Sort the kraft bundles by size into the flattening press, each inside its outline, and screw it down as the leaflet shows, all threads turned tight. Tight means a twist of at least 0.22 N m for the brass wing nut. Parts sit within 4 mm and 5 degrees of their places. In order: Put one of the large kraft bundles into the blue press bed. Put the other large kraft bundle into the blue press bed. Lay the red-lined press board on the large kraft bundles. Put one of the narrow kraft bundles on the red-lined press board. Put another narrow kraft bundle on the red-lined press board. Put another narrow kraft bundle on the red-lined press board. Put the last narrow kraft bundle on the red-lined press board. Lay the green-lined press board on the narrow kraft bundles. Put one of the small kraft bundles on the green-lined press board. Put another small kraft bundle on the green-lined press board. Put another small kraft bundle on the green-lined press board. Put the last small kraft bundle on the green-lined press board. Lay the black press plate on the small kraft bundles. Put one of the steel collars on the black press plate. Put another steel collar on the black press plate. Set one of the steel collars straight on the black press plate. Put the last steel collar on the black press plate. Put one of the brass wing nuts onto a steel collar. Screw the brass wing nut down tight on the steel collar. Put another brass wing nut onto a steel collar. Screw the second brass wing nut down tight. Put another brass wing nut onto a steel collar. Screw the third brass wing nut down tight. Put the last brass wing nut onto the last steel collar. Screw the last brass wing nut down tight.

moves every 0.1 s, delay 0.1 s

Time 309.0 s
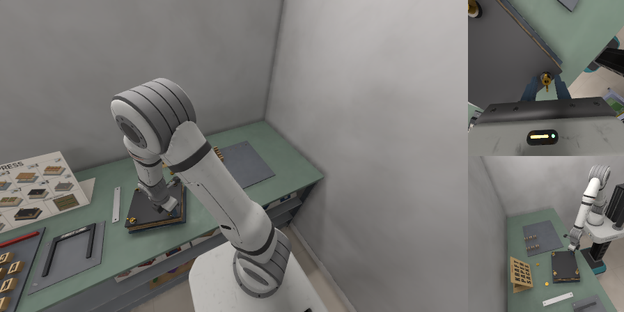C546 R430675332500600500588500453038e471536308

R501500501
R508500507500498500500
R516499512500496500500
R520499510500496500500
R519500502500495500500
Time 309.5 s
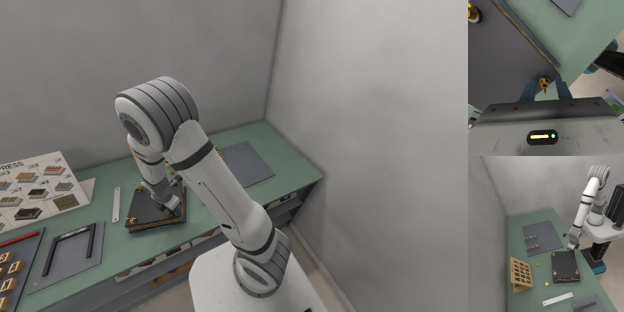C546 R433675335500600500590500456038e473536310

R517500495500495500500
R515500490500495500500
R510500485500495500500
R502500480500495499500
R494500479500495499500
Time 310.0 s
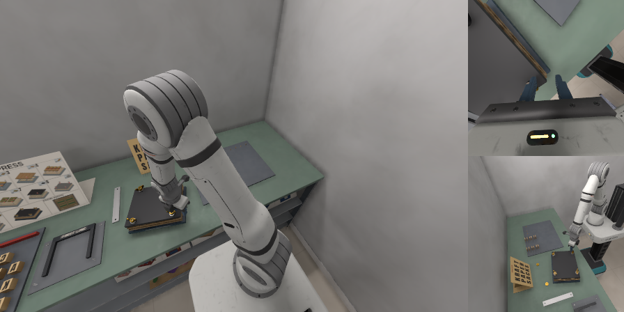C546 R441675332499600500593501463038e476534309

R490500481500495500500
R486500488500494500500
R483500496499495500500
R482500505499495500500
R484500509500495501500
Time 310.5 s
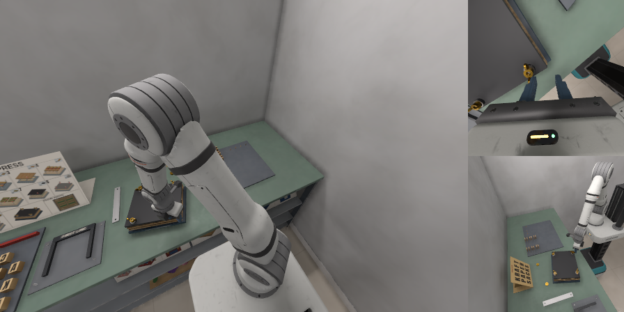C546 R436675325501600500596500472037e473534305

R490500515500494501500
R497500521500495500500
R503500524500495500500
R507500523500495500500
R512501516500495500500
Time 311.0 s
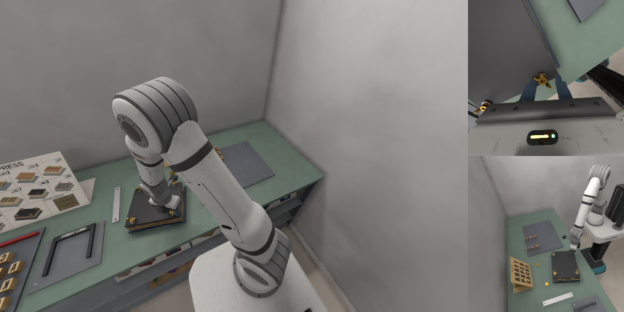C546 R432675333500600500598500481038e472536309

R516501507500495500500
R518500500500495500500
R518500495500495500500
R514500488500495500500
R507500481500495500500
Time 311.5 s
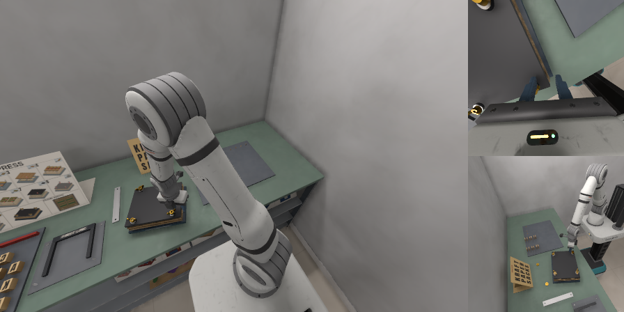C546 R439676337500600500599500490039e476535311

R501500478500495499500
R497500479500495499500
R491500484500495500500
R485500491500495500500
R481500499500495500500
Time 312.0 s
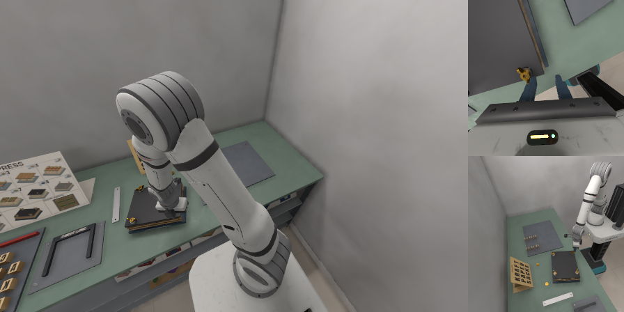C546 R439676328500600500600500498038e475534307

R482500504500495500500
R486500512500494500500
R491500520500495500500
R496500524500495501500
R500500524500495501500
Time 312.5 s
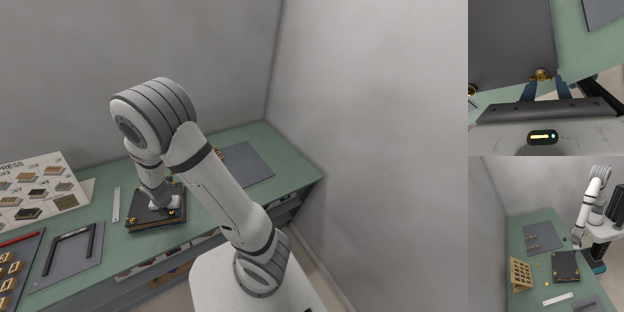C546 R432676331501600500600499507038e472536308

R507500519500495500500
R513500512500495500500
R517500505500495500500
R518500500500495500500
R516500492500495500500
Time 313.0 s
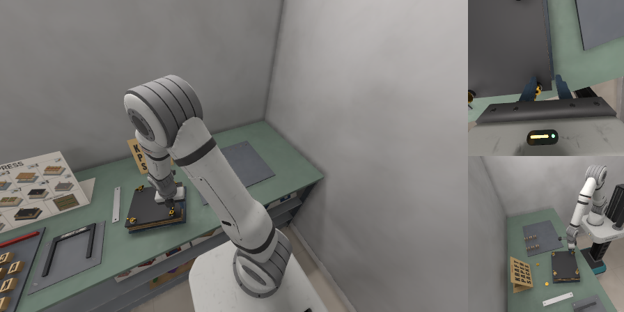C546 R436676339500600500599500516039e474536313

R512500484500495500500
R507500479500495500500
R503500478500495499500
R496500482500495499500
R488500487500495500500
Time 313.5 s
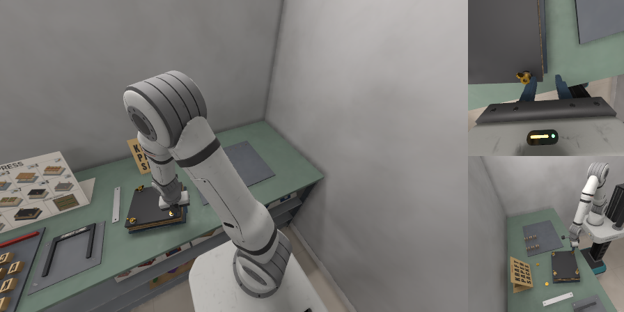C546 R441676332500600500597500524038e476534309

R483500494500495500500
R482500499500494500500
R483500508500494500500
R485500516500495501500
R489500522500495501500
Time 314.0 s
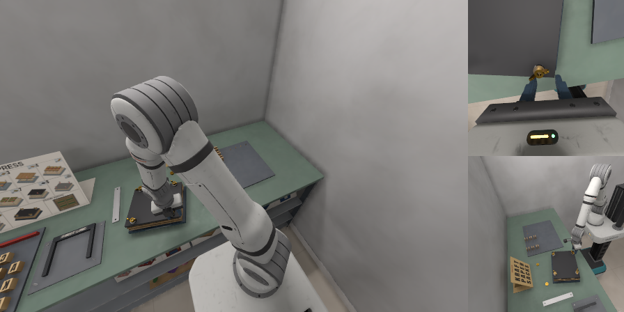C546 R434676330501600500594499533038e472536308

R493500524500495501500
R501500521500495500500
R510500515500495500500
R515500509500495500500
R517500505500496500500
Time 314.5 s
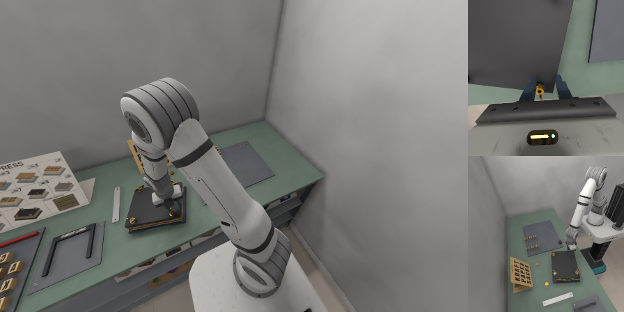C546 R433676339500600500591500542039e472537313

R517500496500495500500
R516500488500495500500
R513500481500495500500
R509500479500495499500
R501500481500495499500
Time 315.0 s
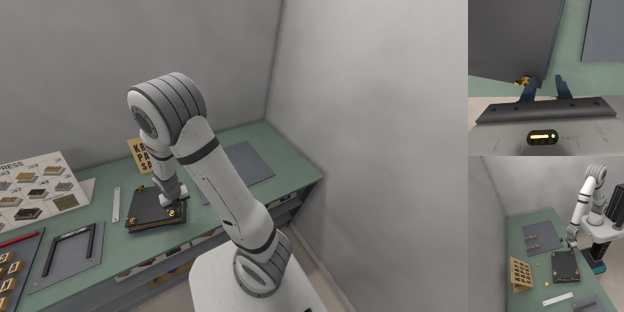C546 R440676337499600500587501549038e476535312

R492500485500495500500
R485500490500494500500
R483500494500494500500
R481500502500495500500
R482500511500495500500
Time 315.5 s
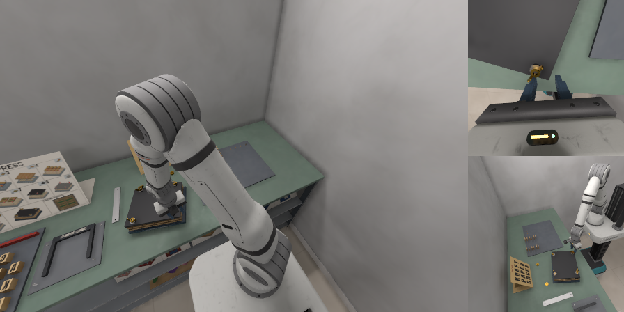C546 R436676330500600501582500557038e473535308

R484500520
R488500523
R496500521
R506500516
R508500510
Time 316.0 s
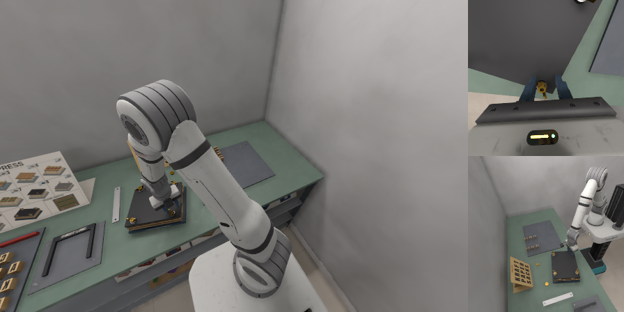C546 R430677338500600500579500561039e471538312

R505500505
R499500498
R496500491
R498500483
R501500478500500500500
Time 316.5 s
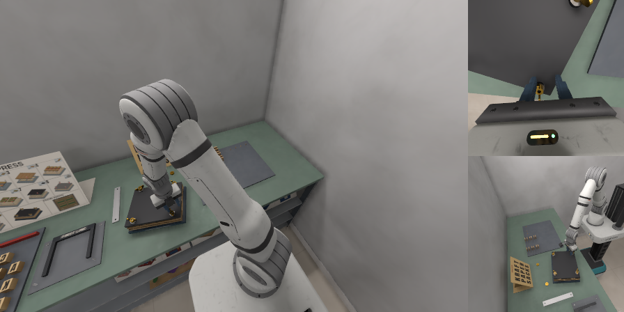C546 R430677338500600500580500561038e471538312

R503499484
hold
hold
R499500500500500500462
R500500500
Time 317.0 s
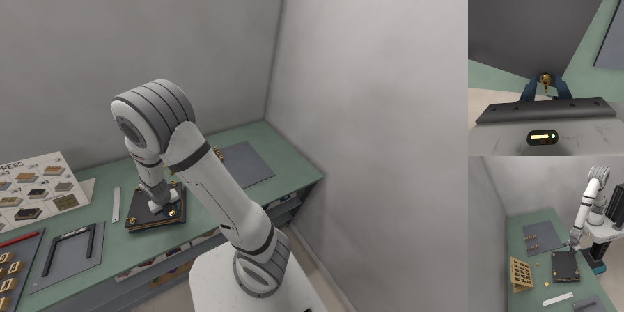C546 R431677332500600500580500561038e471537309

hold
hold
hold
hold
hold
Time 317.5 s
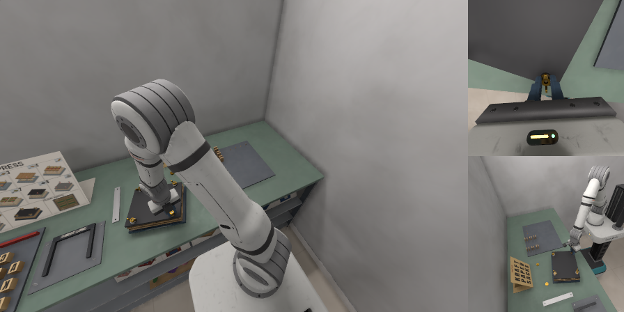C546 R431677332500600500580500561017e471537309

hold
R500500500500518500506
R500500500500536500500
R500500500500547500500
R500500500500547500500
R500500500500547500500
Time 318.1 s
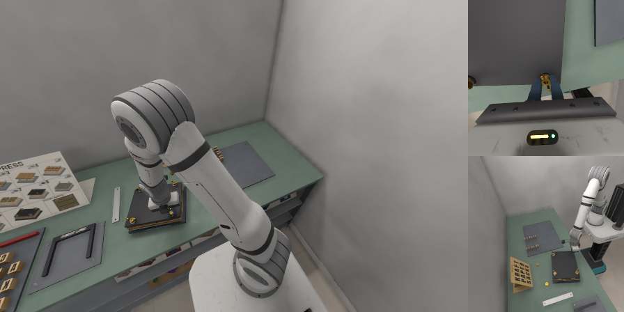C546 R430677332500600500599500517017e471537309

R500500500500547500500
R500500500500547500500
R500500500500544500500
R500500500500530500500
hold
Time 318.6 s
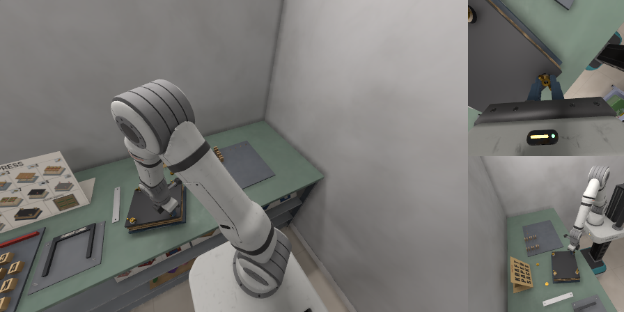C546 R431677332500600500581500441018e471537309

hold
hold
R500500500500522500500
R500500500500540500500
R500500500500534500500
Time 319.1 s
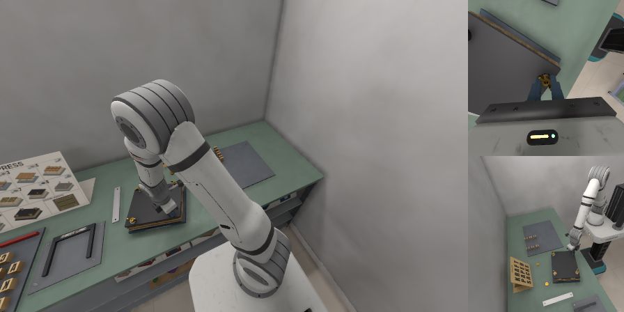C546 R431677332500600500568500426018e471537309

hold
hold
hold
R500500500500523500500
R500500500500541500500
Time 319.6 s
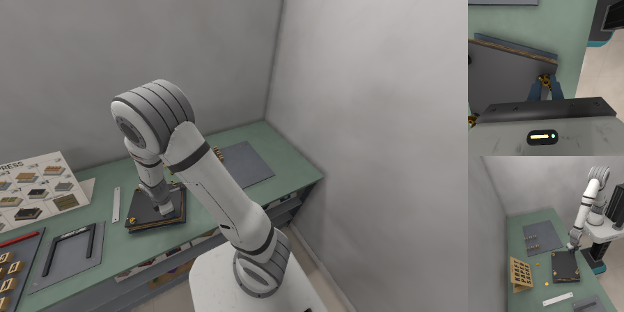C546 R431677332500600500550500414018e470537309

R500500500500535500500
hold
R500499501500504500500
hold
hold
R500499501500523500500
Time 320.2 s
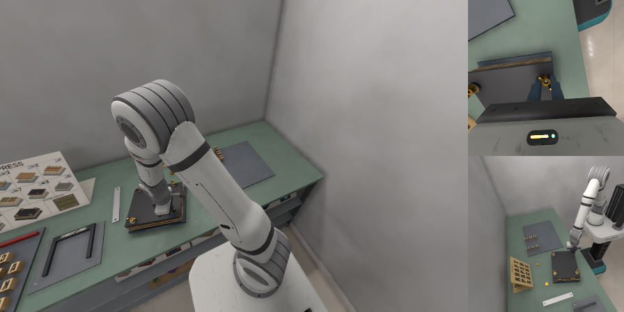C546 R431677332500600500515500401018e471537309

R500499501501540500500
R500499501501534500500
R500499501500515500500
hold
R500499501500502500500
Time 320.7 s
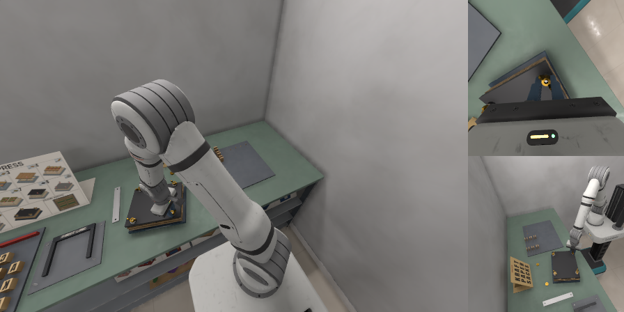C546 R431677332500600500477500403018e471537309

hold
hold
R500499501501522500500
R500499501501540500500
R500499501500534500500
R500499501500515500500
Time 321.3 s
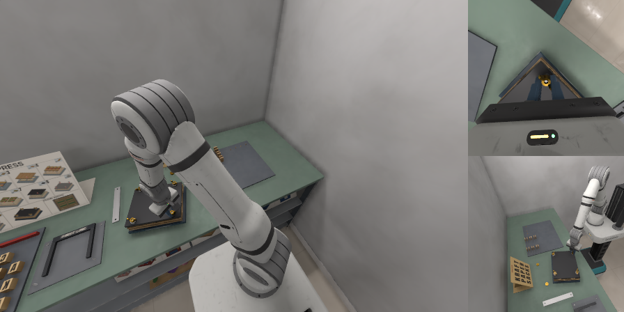C546 R431677332500600500447500415018e471537309

hold
hold
R500499501500522500500
R500499501500539500500
R500499501500534500500
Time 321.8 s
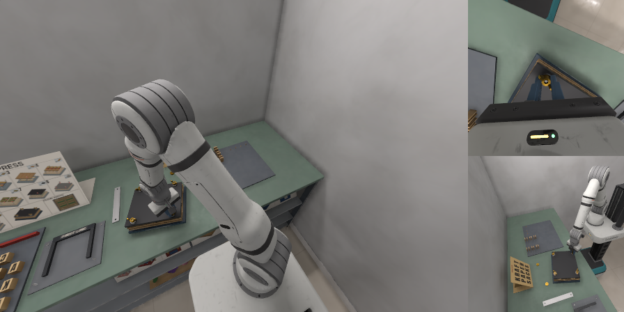C546 R431677332500600500430500429020e471537309

R499499501500517500506
R499499501500509500506
hold
R499500501500506500506
hold
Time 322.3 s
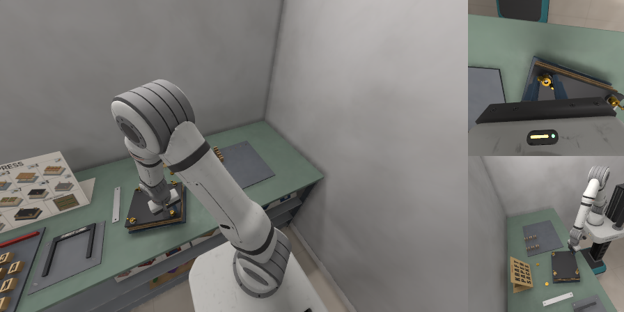C546 R431677332500600500419500442027e471537309

hold
R500500501500504500512
hold
hold
hold
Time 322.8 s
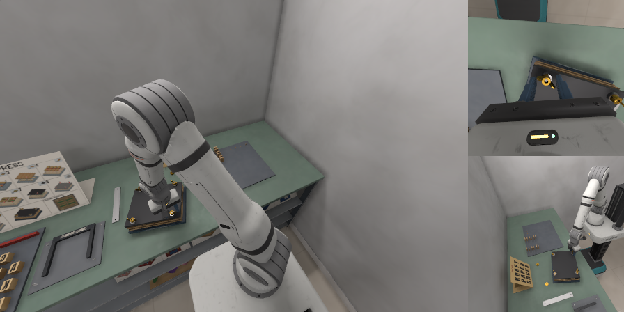C546 R431677333500600500417500445040e471537309

hold
hold
R500491500
R500481500
R500475500
R500474499501500501500
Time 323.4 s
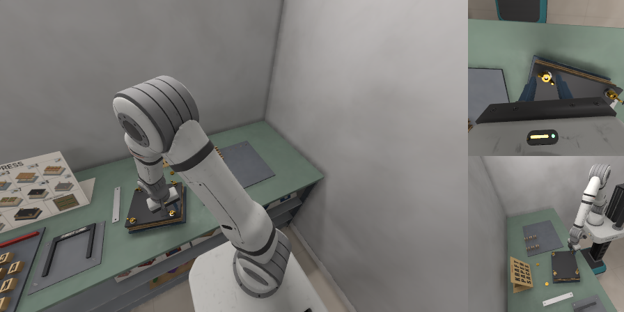C546 R431672333500600500416500445040e473535308

R498472497503500502500
R496469492506500503540
R493464484509500505540
R491461478510500507540
R490461476511500507540
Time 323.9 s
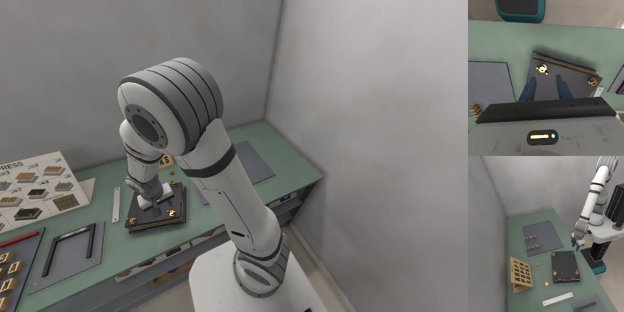C546 R429656328494599509416500446045e484527299

R491464477510500506540
R492472482508500505540
R494481488505500504533
R497491494
hold
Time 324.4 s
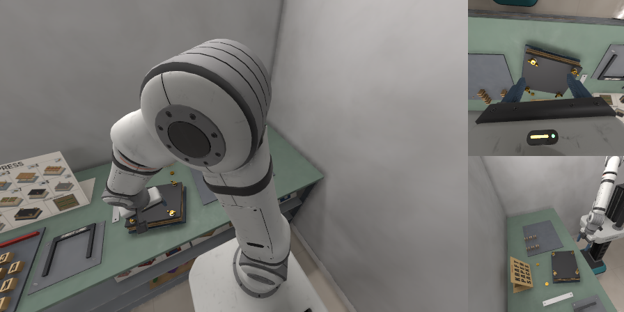C546 R425642319485596523416500446090e497521287

hold
hold
hold
hold
hold
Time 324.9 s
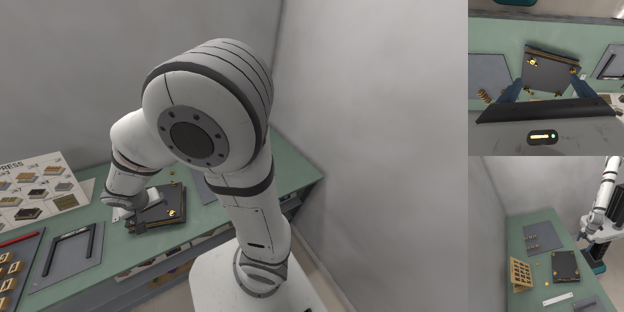C546 R425642319485596523416500446100e498521286

hold
hold
hold
hold
hold
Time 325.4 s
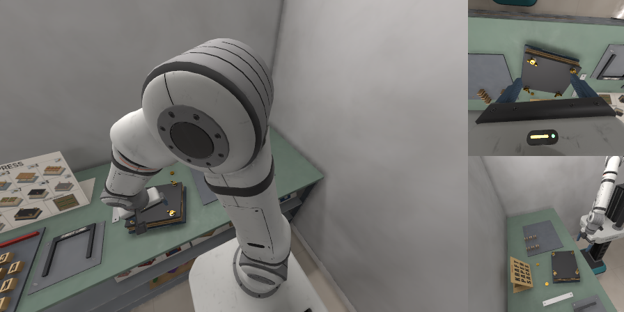C546 R425642319485596523416500446100e498521286

done
